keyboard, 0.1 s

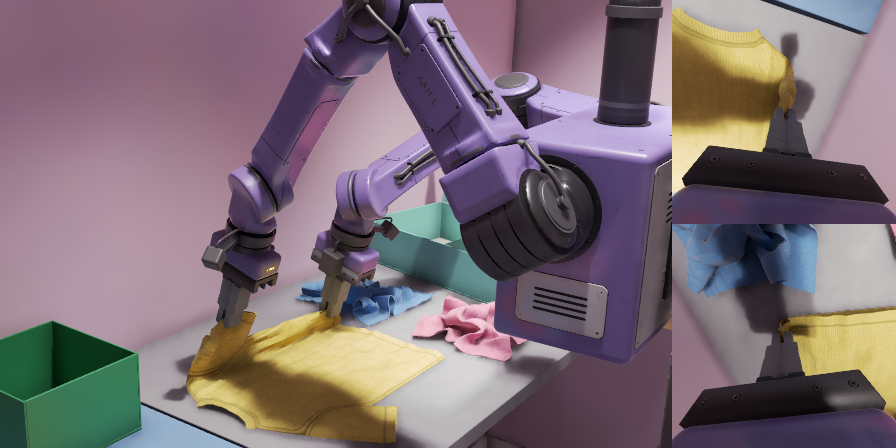R 3 581 1465, -22 96 17, 76 28 -58, 4. L -143 528 1288, -23 96 17, -76 -29 58, 4. Base. Camera 625, 1 29 96, 100 -2 0

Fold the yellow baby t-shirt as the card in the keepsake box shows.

R> d2 s2 i1 j1 L> d8 f1 s6 i1 j1
